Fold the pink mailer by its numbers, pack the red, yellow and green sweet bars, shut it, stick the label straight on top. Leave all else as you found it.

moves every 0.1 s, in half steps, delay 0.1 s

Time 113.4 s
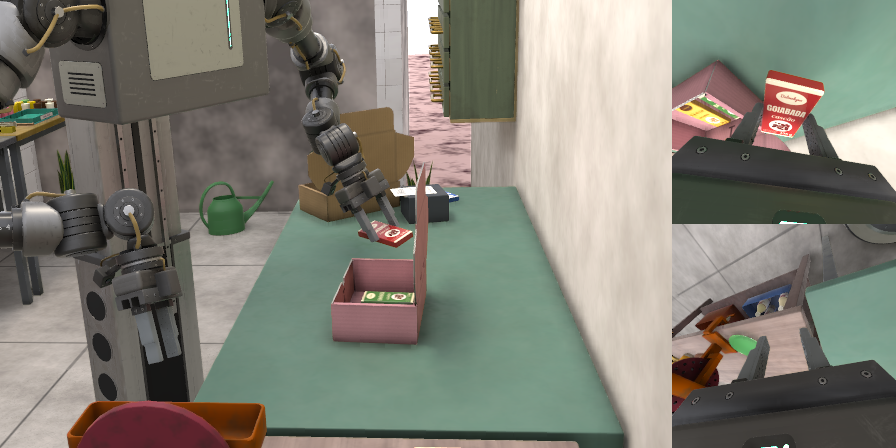C518 R432637516522591465528529592044e349581506 L519641661542588479575480563056e488559742

L470494390493580522500
L478494391493582520500
L482494393493582520500
L486496397493574518500
L499512408495554512500
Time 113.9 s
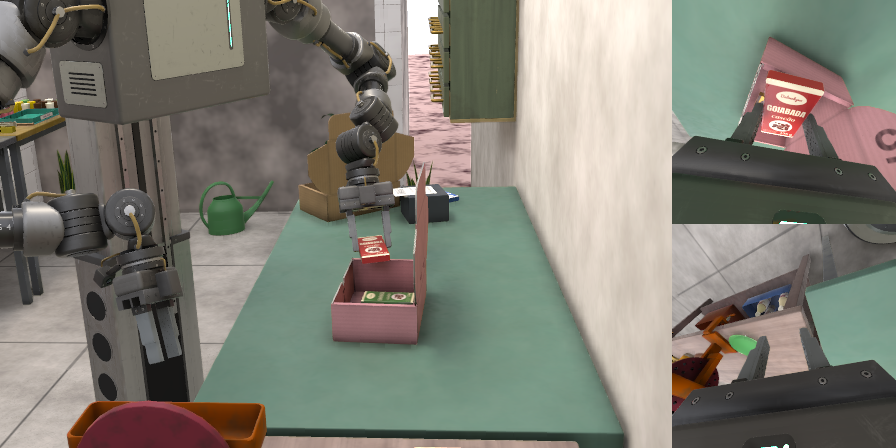C518 R432637516522591465528529592044e349581506 L512640634504590457600496502056e516559728

L510534424498530506500
L513560451500512502500
L510576470
L505576490
L502564498
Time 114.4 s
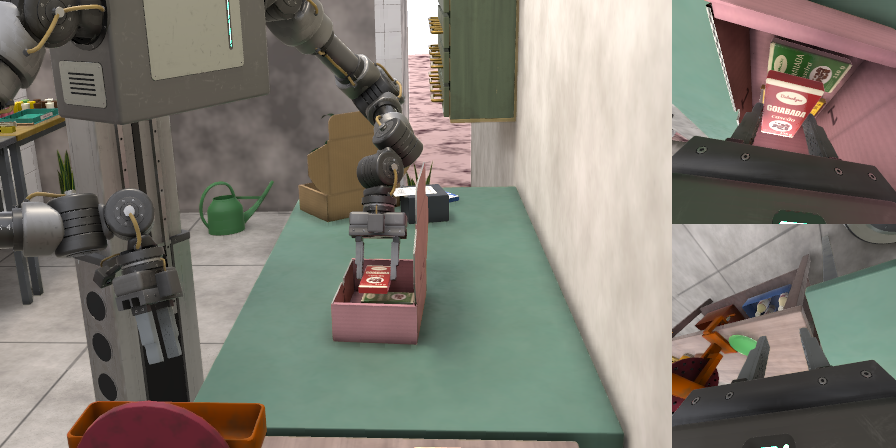C518 R432637516522591465528529592044e349581506 L514652619492589456599500483056e520573712

L502544500500500500500
L500530500
L500514500
hold
hold
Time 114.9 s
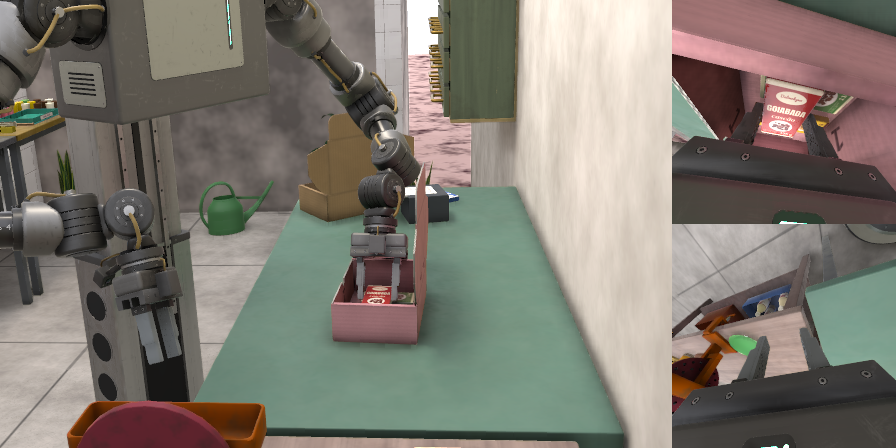C518 R432637516522591465528529592044e349581506 L514661619492589456598500483056e516578710

hold
L500500500500500500520
hold
hold
hold
hold
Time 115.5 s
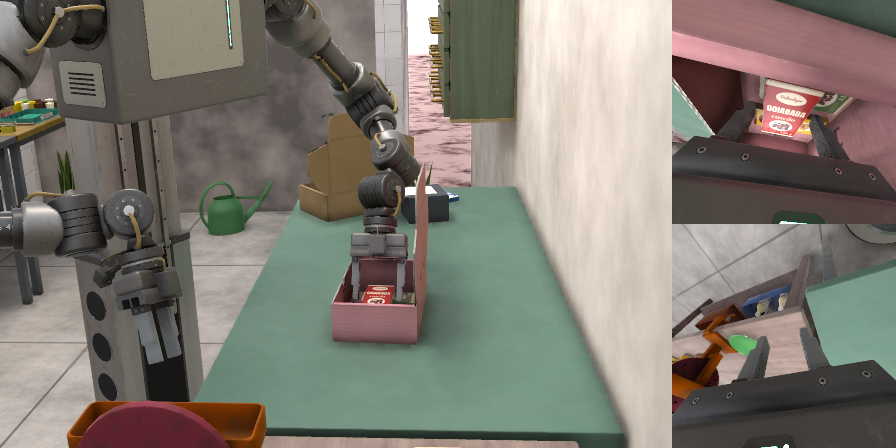C518 R432637516522591465528529592044e349581506 L514661619492589456598500483076e516578710

hold
R500494500 L500496500
R500482500e500482500 L500482500e502482500
R500466500e500466500 L502466500e500464500
R500458500e500454500 L502458500e500454500
R500464500e500462500 L498464500e498462500
R500478500e500476500 L498476500e500476500
